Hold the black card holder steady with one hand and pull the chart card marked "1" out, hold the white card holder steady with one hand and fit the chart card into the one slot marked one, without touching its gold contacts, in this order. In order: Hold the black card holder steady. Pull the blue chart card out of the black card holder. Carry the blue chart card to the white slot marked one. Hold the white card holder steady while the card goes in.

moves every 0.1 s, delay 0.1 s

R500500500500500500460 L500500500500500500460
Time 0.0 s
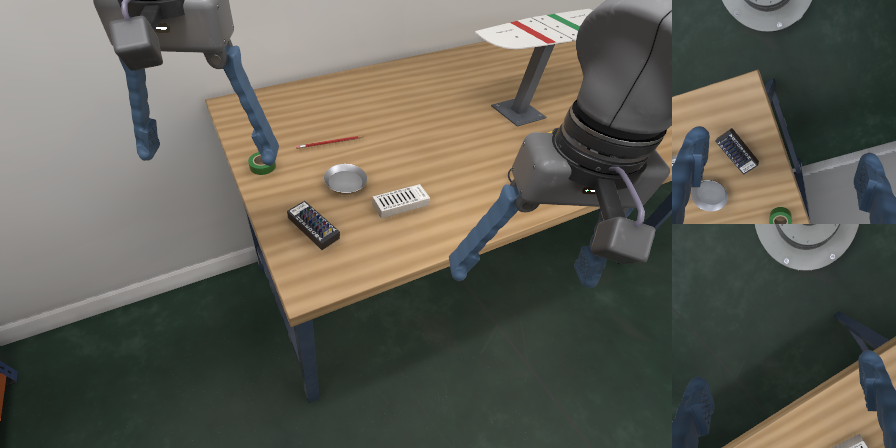C549 R551592307500600500400500506124e627545276 L463572334500600500400500506124e386528310

R499502500497501504460 L501502501499499500460
R499505499491502509460 L503505503499498499460
R498509499484503519500 L505509506497496498500
R497512500478505528460 L507513508496495496460
R496511501475508534477 L509516510495494496460
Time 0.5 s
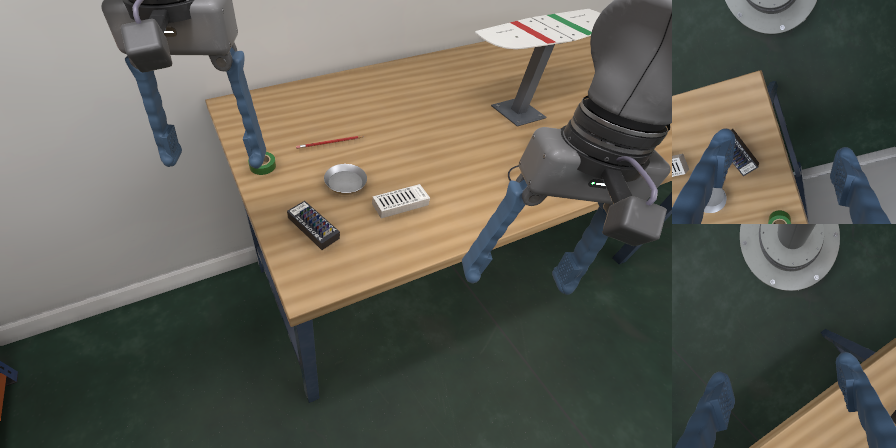C549 R550594307481597485402483511084e630553273 L465575336502600497400502502068e387530311

R494509503474511537500 L510517510495493496462
R492506505475514538500 L510517510495493496500
R490504507474516537500e500556477 L509516510494493496500
R487502509473517535500 L509516510494494496500
R484501511471518533500 L509516510494494496500
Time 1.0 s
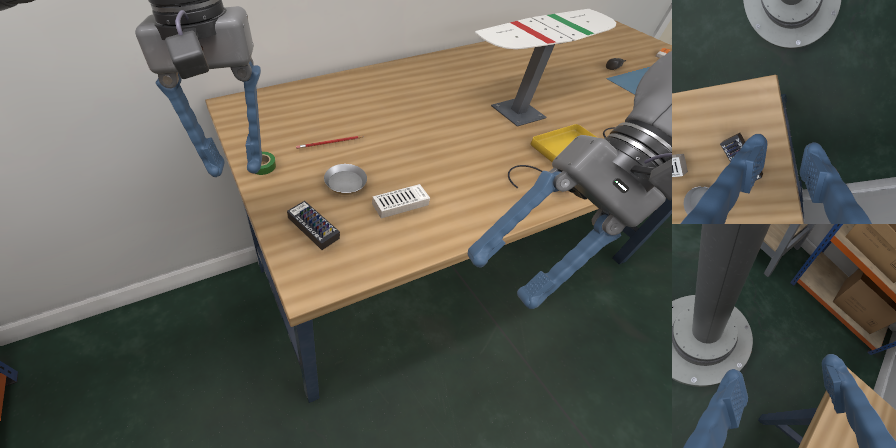C549 R547597309434566463425447539066e632571264 L469581340508599490401507492030e389535314

R481501513469519530500 L509516510494493496500
R480501515467519528500 L509515510494493496500
R478503517464519524500 L509515511494493496500
R478505519462518521500 L509516511494493496500
R477508521459517516500 L510517511494493496500
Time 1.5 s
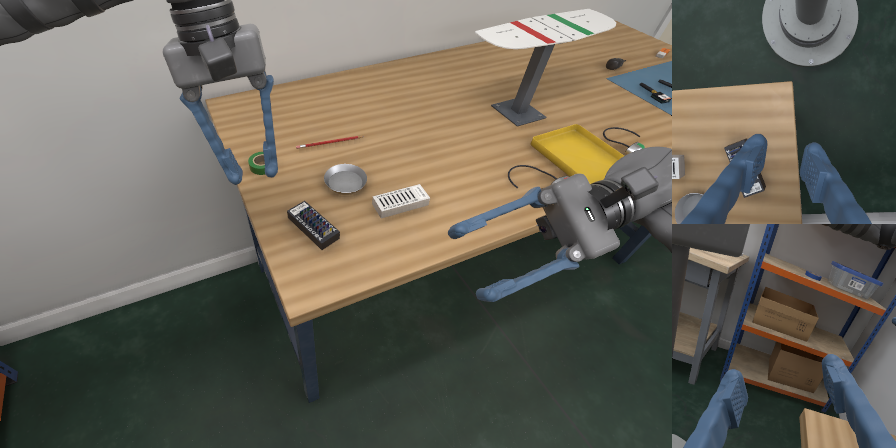C549 R539598315406513467465453581066e625593257 L473588344515597481402512481030e391540316

R477510524457516511500 L511518511493493496500
R476513526456515505500 L511518512493493497500
R475515528456514499500 L511518513493492497500
R474517529458513492500 L511518512493492497500
R474517530460512487500 L511519512492492496500
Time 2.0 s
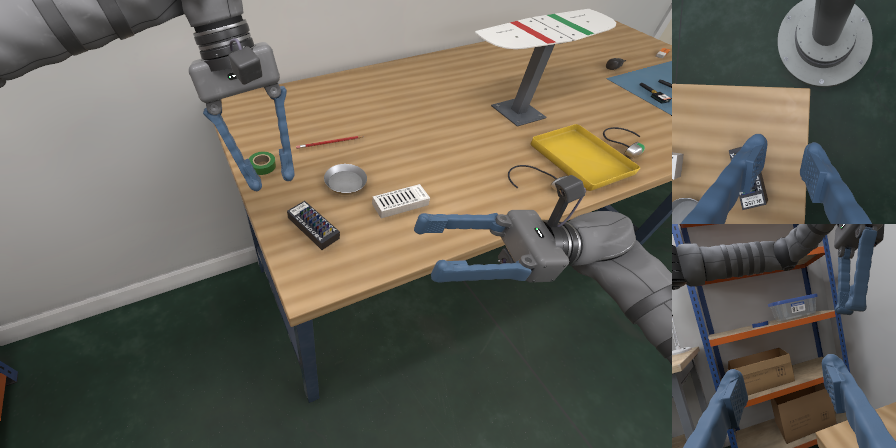C549 R529603326401488491490511599066e616607252 L477596350522594473406514469030e395546319

R474516529465511482500 L511518512492493497500
R475515529469511479500 L511518511492493497500
R475515528473512477500 L510518511493493497500
R476514527477512475500 L510519511493493497500
R475515526481513473500 L510520512492493498500
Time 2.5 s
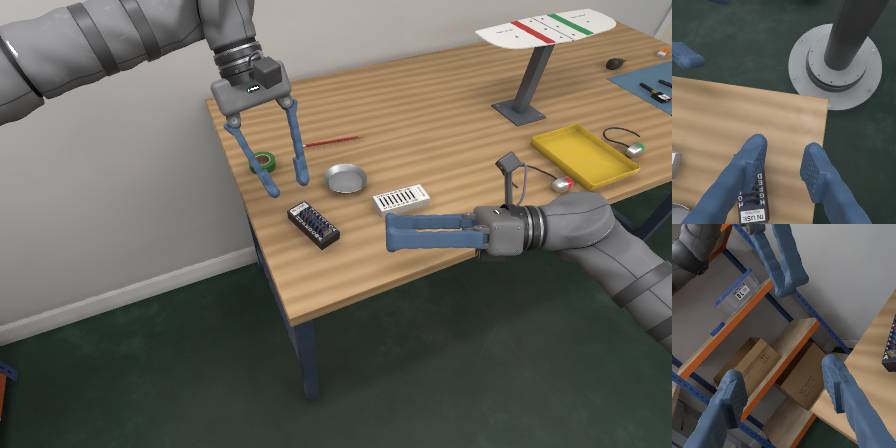C549 R518610339401515508515557581066e617603257 L482604355530589465410514458030e400552322

R476516526485513471500 L511521512491493498500
R476521527491515470500 L512523513491493498500
R476526528496515468500e485462542 L512525514490492497500
R478530529504515467500e478466541 L514528516489491497500
R480532530512513467500 L514531516489491498500
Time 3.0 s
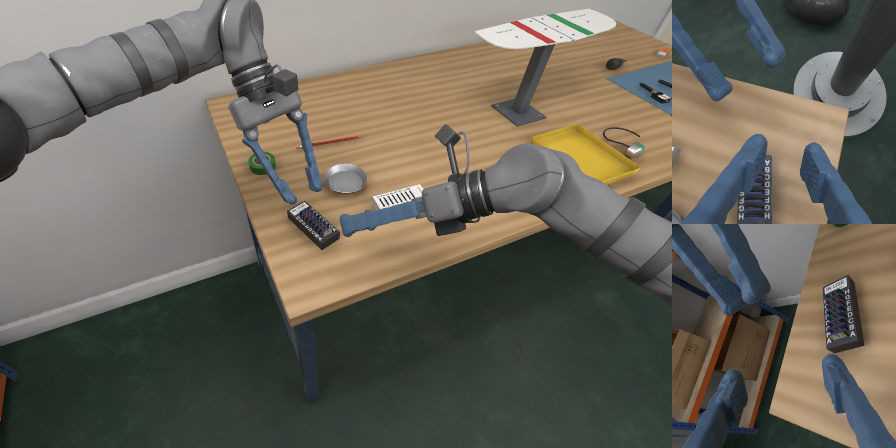C549 R506621352423560522559551563066e613585276 L488615361538581455417509445030e411560325

R483531529519510470500 L514531516489492498500
R484526527524506474500 L513531515490492499500
R485518522523503480500 L511527513491493499500
R486511516520501486500 L509522510493495499500
R490505509514501491500 L506514507496497499500
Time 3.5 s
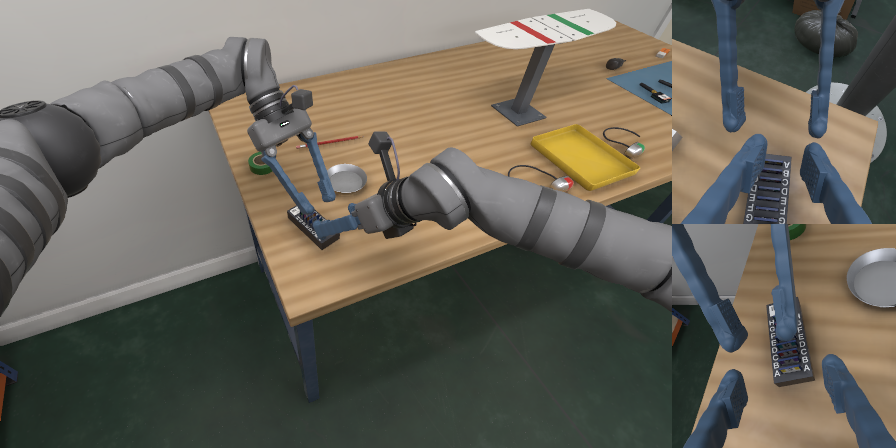C549 R499631362450572547575510565066e604580286 L493626367545572448423501436030e423566328

hold
hold
hold
hold
R498510502 L500506500
R496520504500499500500 L500511500
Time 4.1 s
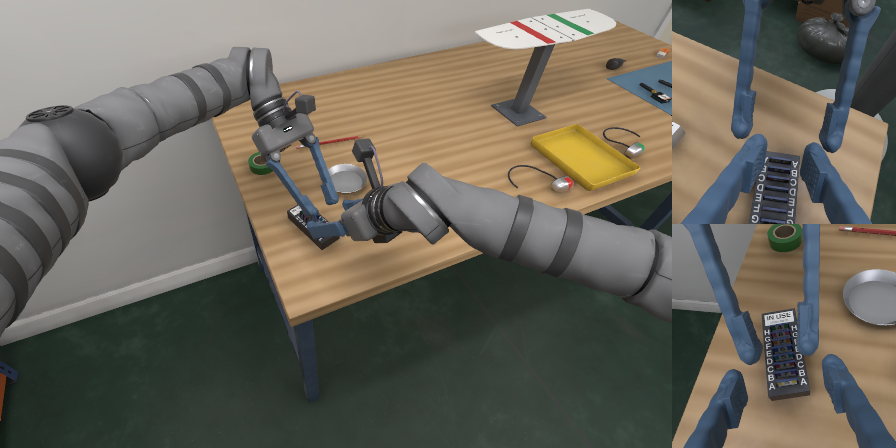C549 R497632363454571554576500565066e600582287 L494629368546571447424500435030e428568329

R496531505 L500518499499500501500
R497535504 L499520500
R499531502 L500517500
R499523501 L499512500
R499512500500500500500 L500506500
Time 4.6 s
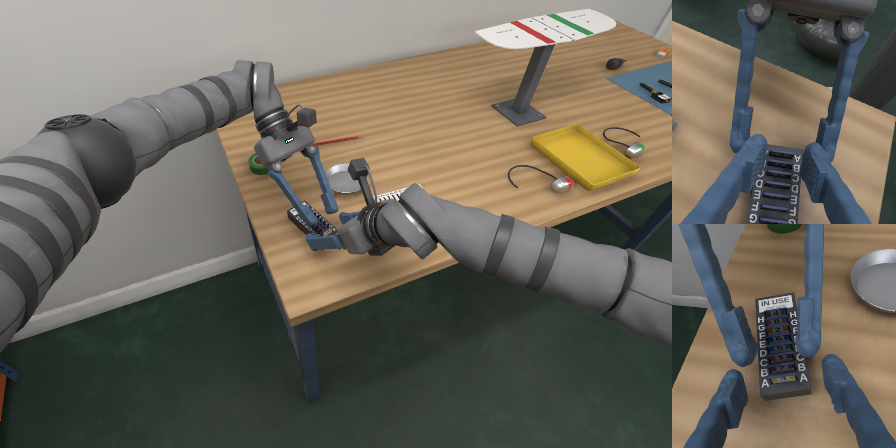C549 R496643365454571553576500566066e597588286 L494636368546571446424499435030e431570328

hold
hold
R500500500500500500473
hold
hold
hold
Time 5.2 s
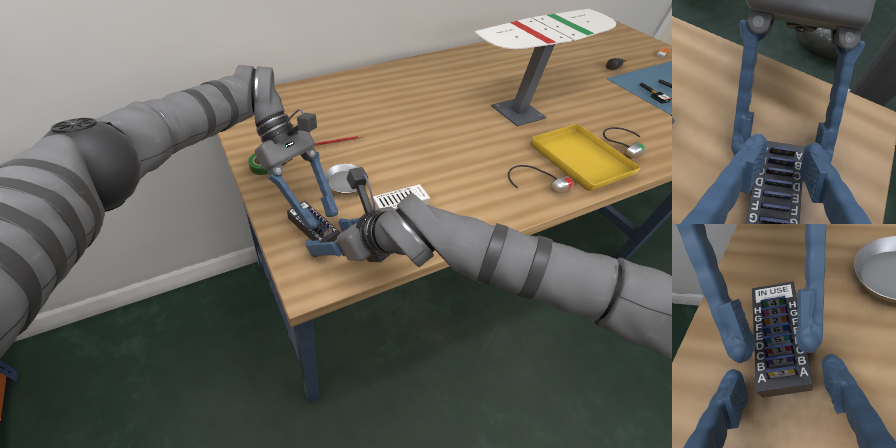C549 R496646365454571553575500566066e596590285 L494637368546571446424499435030e432571328

hold
hold
hold
R500500500500500500491
hold
hold
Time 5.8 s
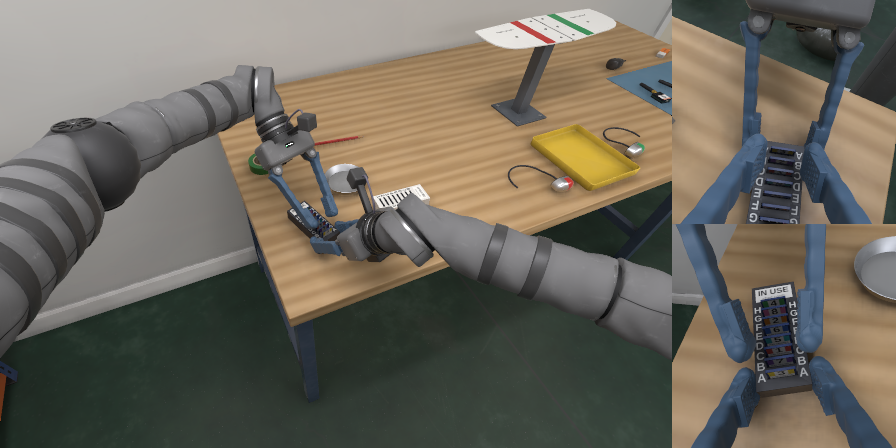C549 R496646365454571553575500566045e596590285 L494637368546571446424499435030e432571328

L500505500500499499500
L500509500
L500511500
L501508500
L500505500501500500500
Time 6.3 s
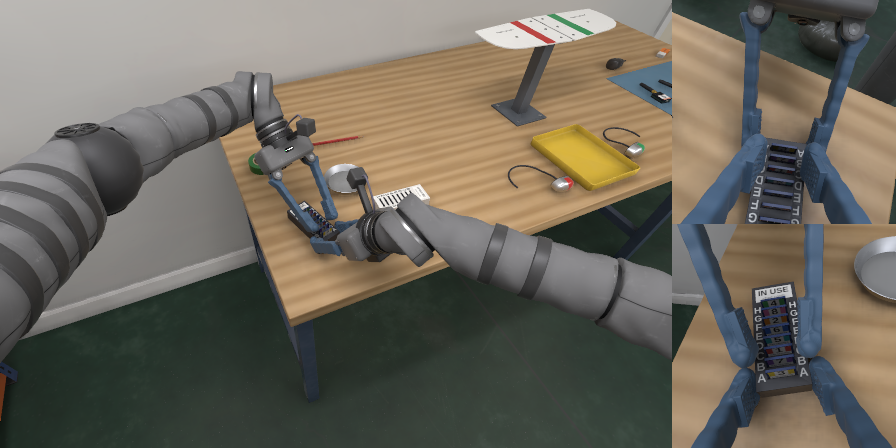C549 R496646365453571553575500566045e596590285 L494640368547570446425500434030e432572328

hold
hold
L500500500500500500487
hold
hold
hold
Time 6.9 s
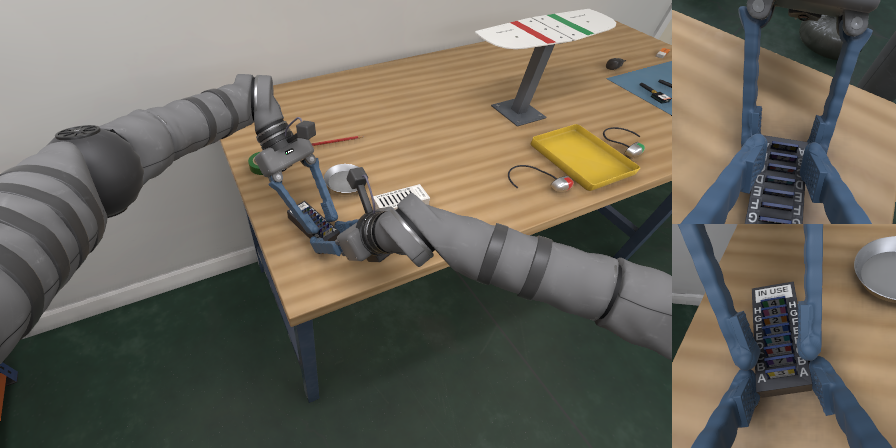C549 R496646365453571553575500566045e596590285 L494641368547571447425500434030e432573328

hold
hold
L500500500500500500493
L500498500500500500504
L500496500
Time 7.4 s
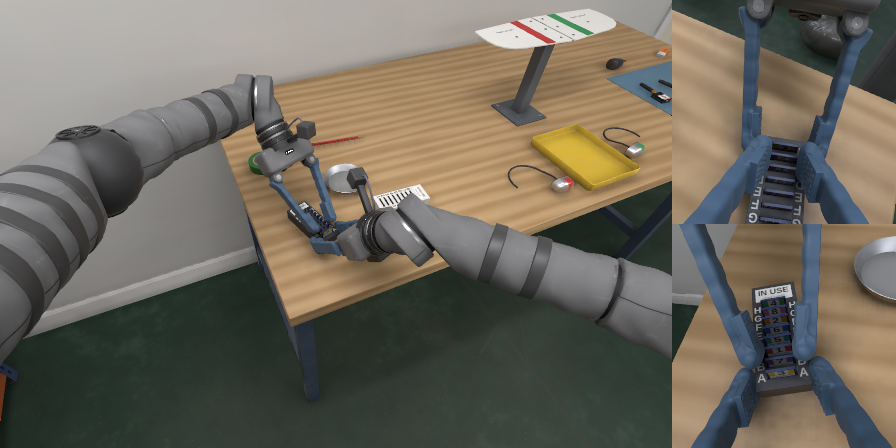C549 R496646365453571553575500566045e596590285 L494641368547571447425500434022e432573328

L500492500
R501501500 L500489500
L500486500
L500484500
L500482500
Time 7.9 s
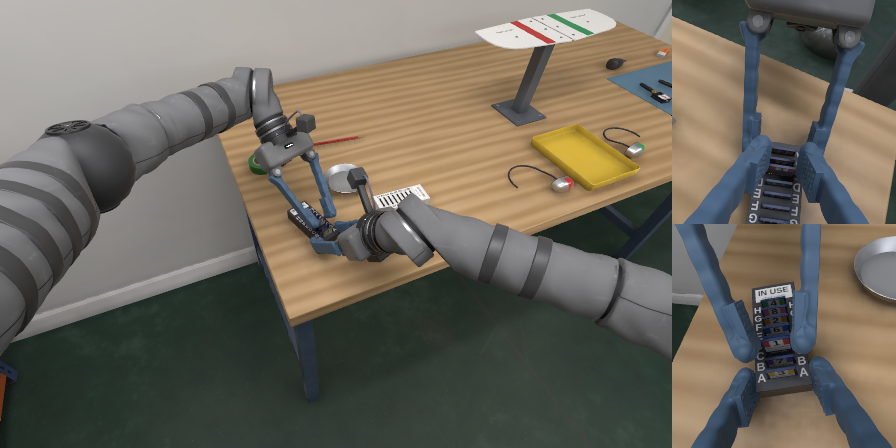C549 R496646365453571553575500566045e596590285 L494636368547571447425501434022e430571328

L500482500
L499484500
L500487500
L500491500
L500496500
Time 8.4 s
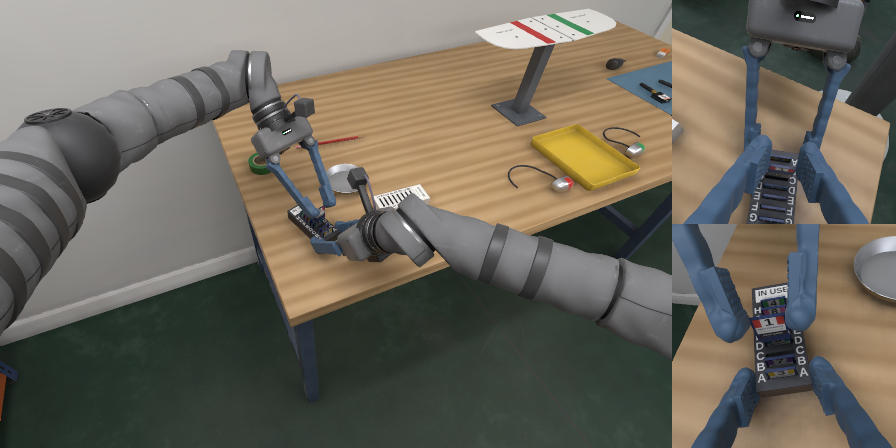C549 R496646365453571553575500566045e596590285 L494629368547571447425501434022e427568328

hold
hold
hold
R500501500500500500521
hold
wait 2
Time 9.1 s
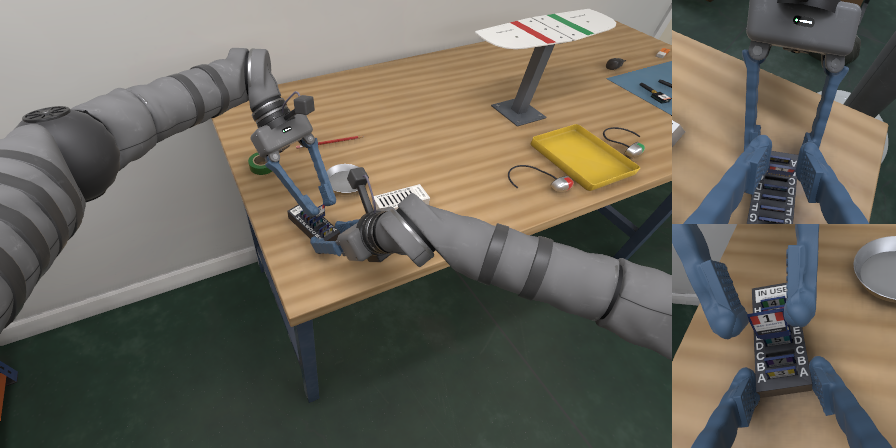C549 R496646365454571553575500566048e596590285 L493629368547571447425500434022e427568328

hold
hold
R500497500
R504486497
R510472494499501500500
R522457493497504501500
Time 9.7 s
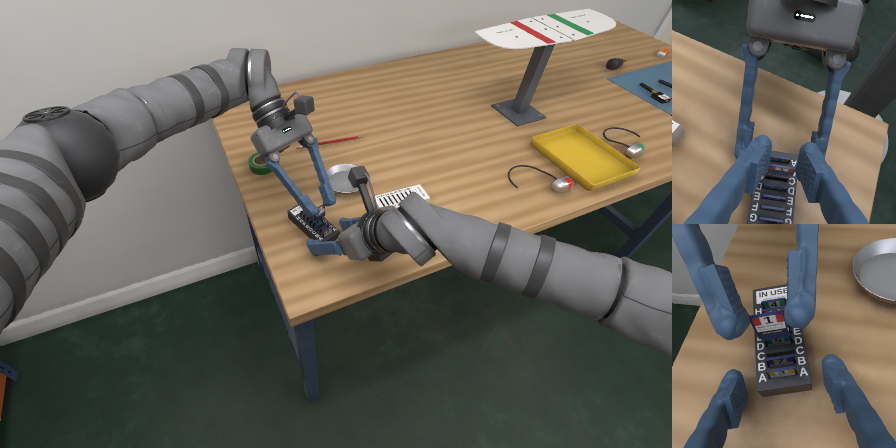C549 R497644364454571553575500566066e597589285 L493629368547571447425500434022e427568328

R533450494492508503500e530467500
R538457500484518506500e524469501 L502500501500498501500
R537471505477527510500e513476504 L505499503501496502500
R534486511472535511500e501486506 L508499505502492503500
R535494516471538511500e495490508 L511499507503489504500
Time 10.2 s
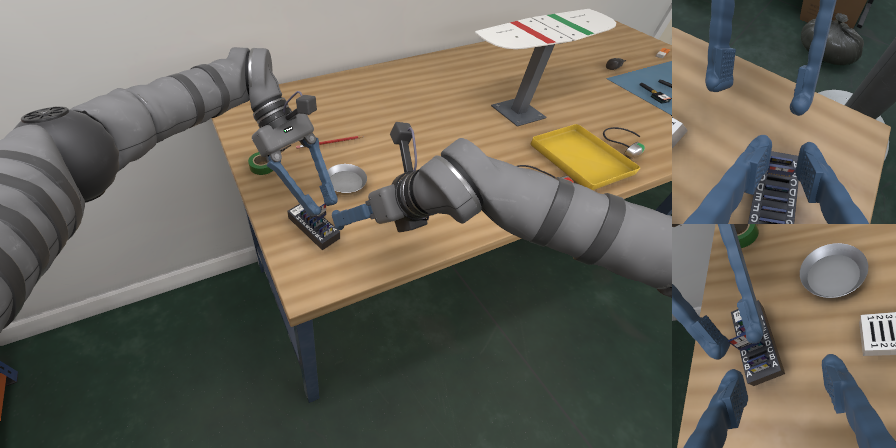C549 R512627364461578548590521539066e606577286 L495629369547572449427500431022e426568328

R535500521472540510500 L514499508503486505500
R535505524474541509494 L516499510503484505500
R534509527476542507500 L517499511503481504500
R533511529477543505500 L519499512503479504500
R530512532479544504500 L521500513503477503500e487514493
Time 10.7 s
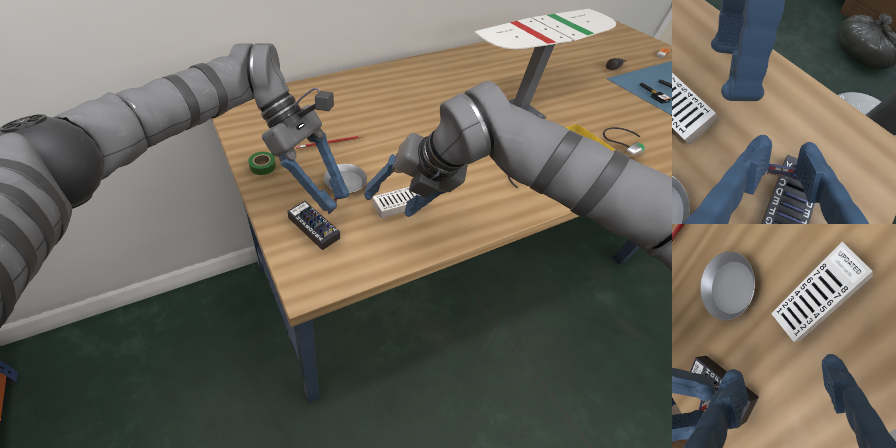C549 R526628373473589536590537476066e602575289 L501629372552577463444498417022e422569327

R528513533481545503500 L523500515503474503500
R525512535483545501500 L526501517503471501500
R521510534485543500500 L528500518503468500500
R515507529488537499500 L531501519503466497500
R510505522492528498500 L531502520502465495500
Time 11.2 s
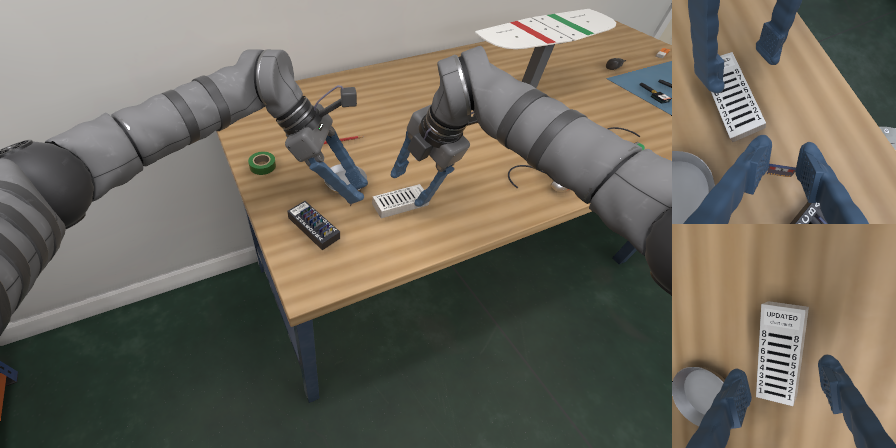C549 R537634388488597521551524418060e584570298 L512629379559580489482500402022e418575324

R506502513496517498500 L531503520502465492500
R503501507 L529504519501467491500
L525503515501473491500
L519502511501480492500
L511502506501489495500
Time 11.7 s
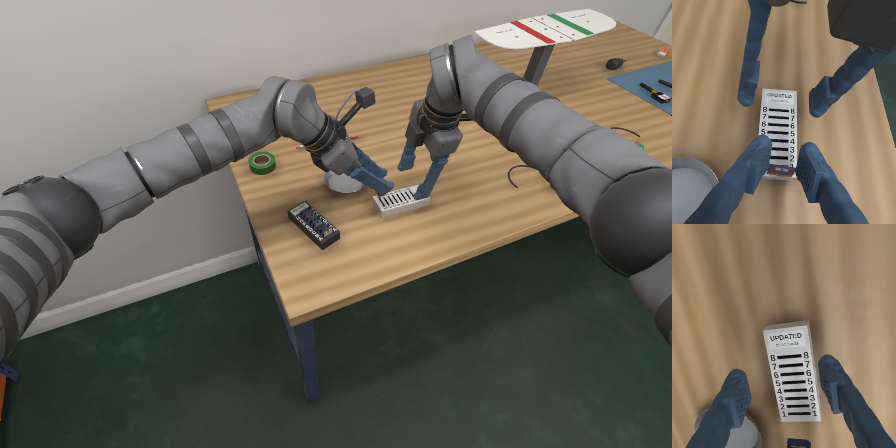C549 R539634392493598517534519408060e570565302 L524630387565573520528501404022e418584320

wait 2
R500500500
hold
R500501500 L500501500
R500508500 L499503500
R499516500 L499506501
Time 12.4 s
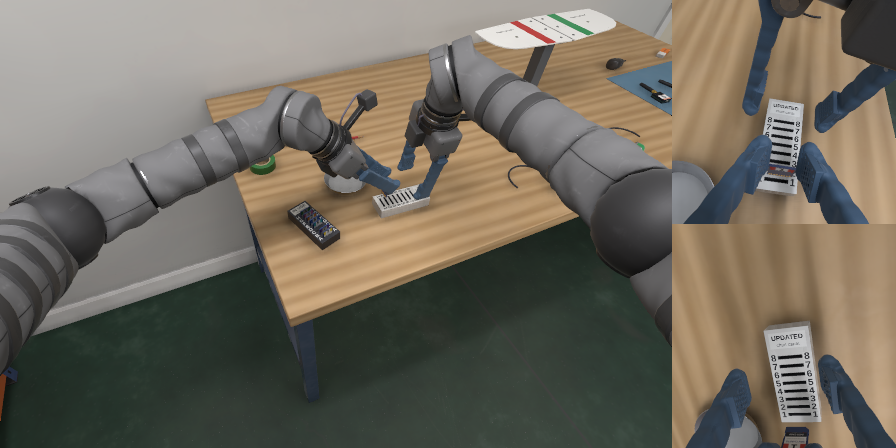C549 R539634392493598518534519408060e570565302 L526630388566571525535500406022e418587319

R499525500 L499510501
R500529500 L499511500499499499500
R500526500 L499510499
R500519500 L499507500500499500500
hold
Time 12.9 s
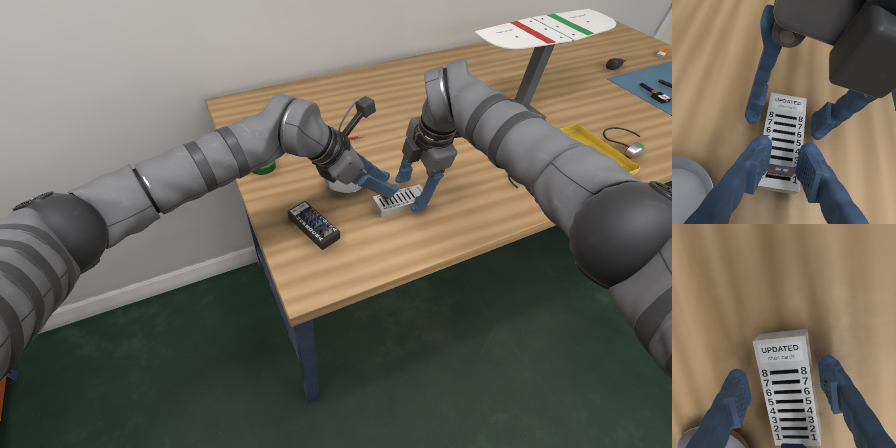C549 R539644392493598518534519408060e566569301 L526634388566571525535499406022e419589318

R500504501
hold
R499500500500500500482
hold
hold
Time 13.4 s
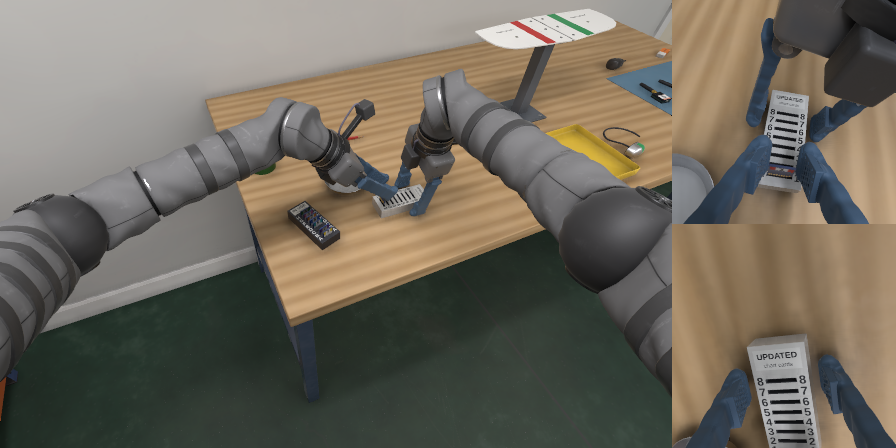C549 R539647392493598518534519408060e564570301 L525635388566571525536500407022e419589318

hold
hold
hold
hold
hold
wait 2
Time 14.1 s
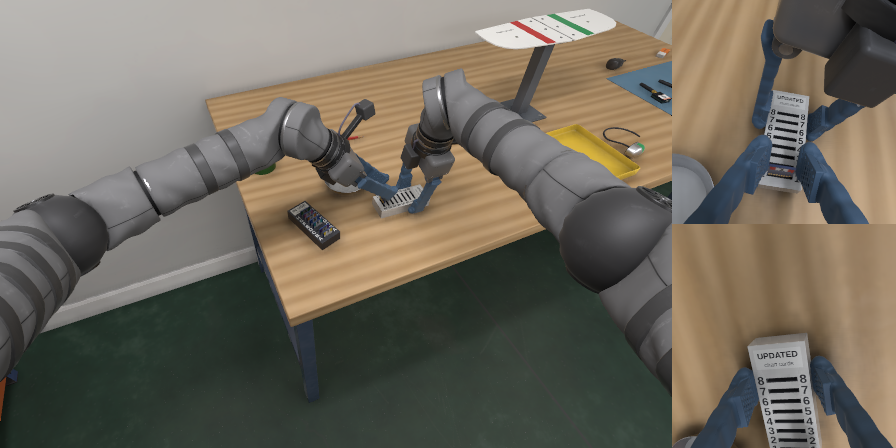C549 R539647392493598518534519408046e565570301 L525635388566571525536500407022e419589318

hold
R500500500500500500494
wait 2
L500501499500501500500
L501502499
L501503499500501499500
L501504499
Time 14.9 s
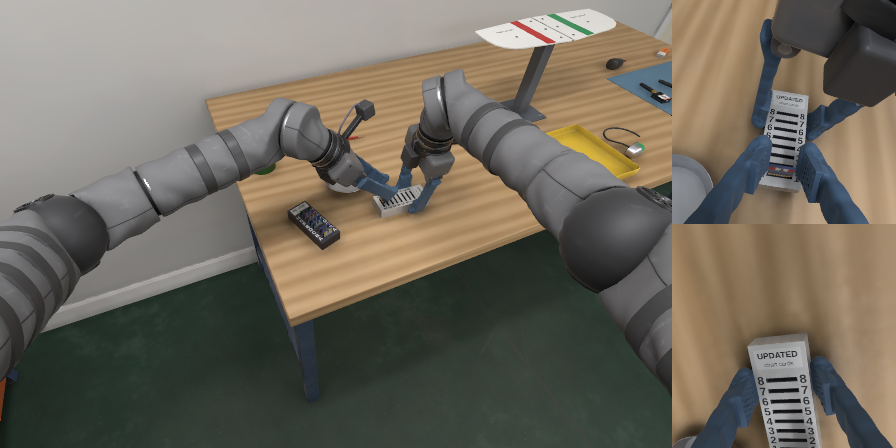C549 R539647392493598518534519408046e565570301 L525635388566571525535500406022e419589318

L500504500
L500504500
L500505500
L500506500
L500508500
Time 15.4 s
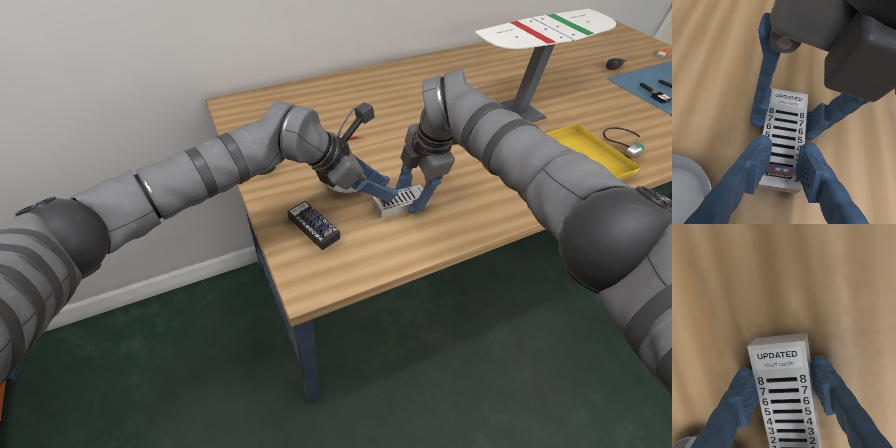C549 R539647392493598518534519408046e564570301 L526636388567570525535500406022e419590317

L500507500
L500507499
L500507499
L500506500
L500507500
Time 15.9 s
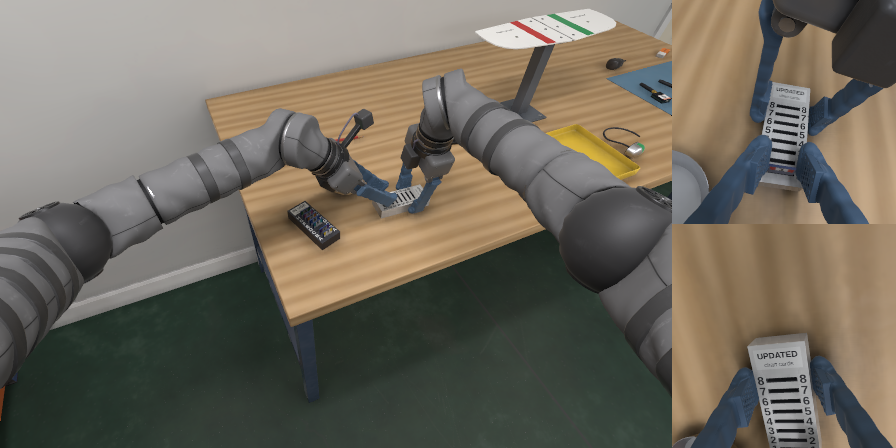C549 R539647392493598518534519408046e565570301 L526639388567570525535500406022e419592317

hold
L500503500
L500503500
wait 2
L500502500500500500510
R500500500500500500514 L500501500500500500509
hold
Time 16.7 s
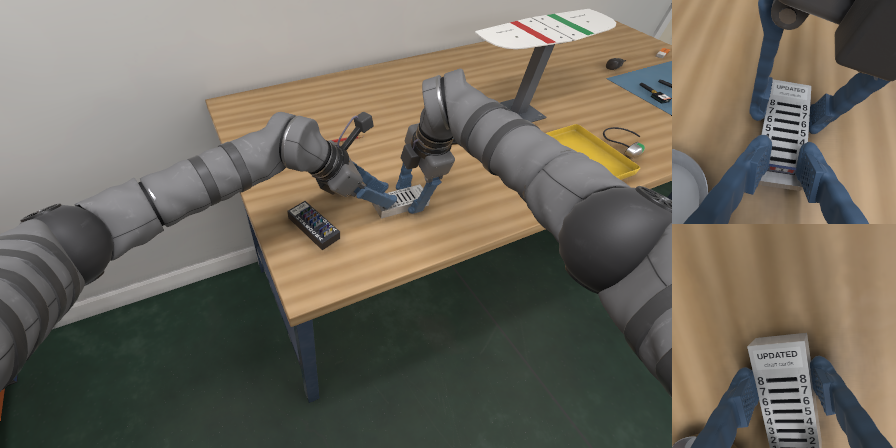C549 R539647392493598518534519408046e564570301 L526641388567570525535500406022e419592316

hold
hold
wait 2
R500499500 L500498500
R500493500 L500492500
R500484500 L499483500500500500538e498495503
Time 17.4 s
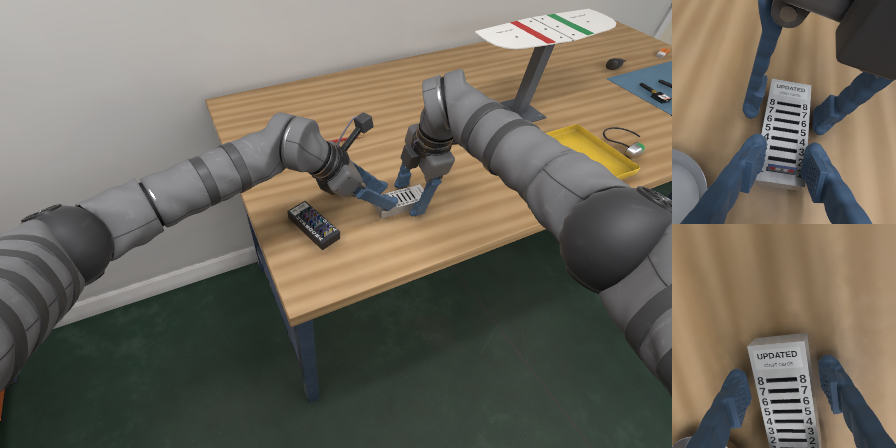C549 R539646392493598518534519408060e565570301 L526641388567570525535500406032e419592316

R501466500 L497467499e494488505
R501449498500500500510 L494453498e489481507
R502436496 L489445497e484476507
R502434494 L486446495
R502446495 L487457495
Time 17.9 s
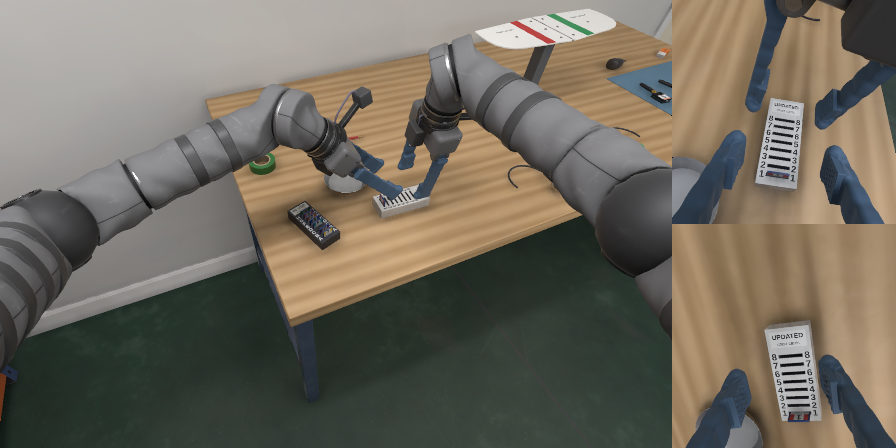C549 R539631392494598518534519408060e572564302 L524626387567570525535500406070e416586318

R501462496 L490470496
R500480498 L495485498
R500491499 L498494499
hold
hold
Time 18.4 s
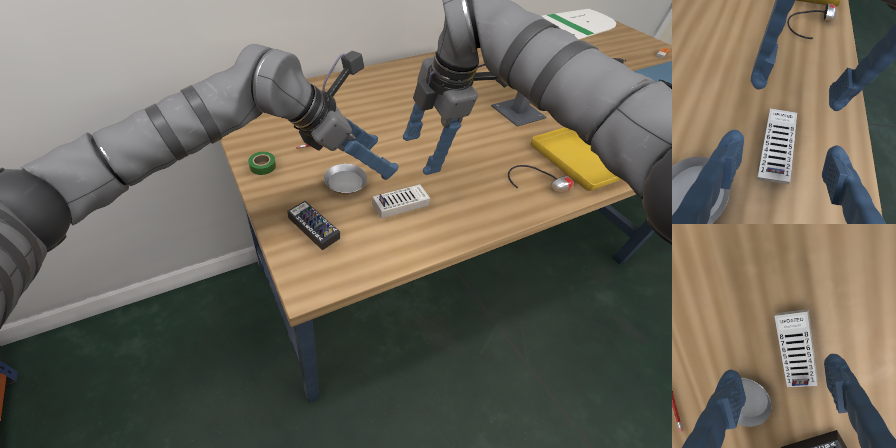C549 R539615390494598518534519408070e577556302 L520614386567570525535500406070e411581319

hold
hold
hold
hold
hold
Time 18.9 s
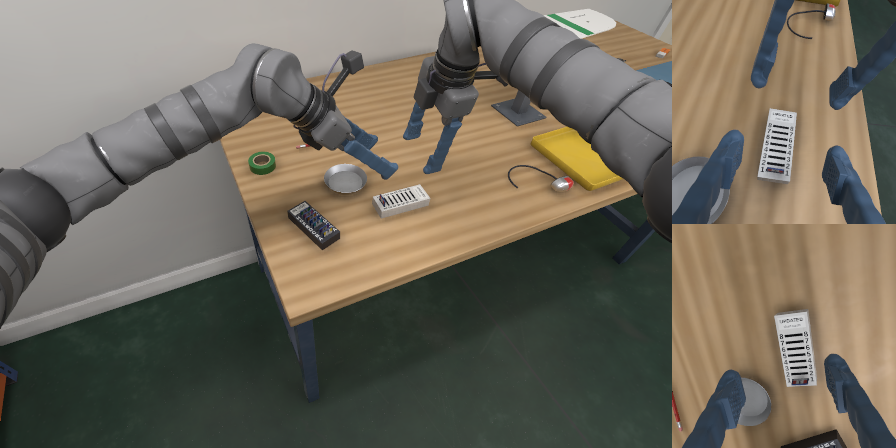C549 R540615390493598518534519408070e577556302 L520614386567570525535500406070e411581319

hold
hold
hold
hold
hold
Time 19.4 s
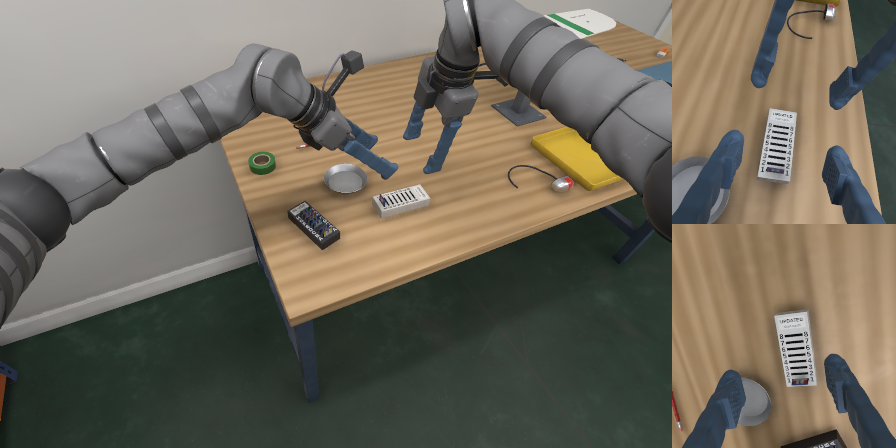C549 R540615390493598518534519408070e577556302 L520614386567570525535500406070e411581319

done
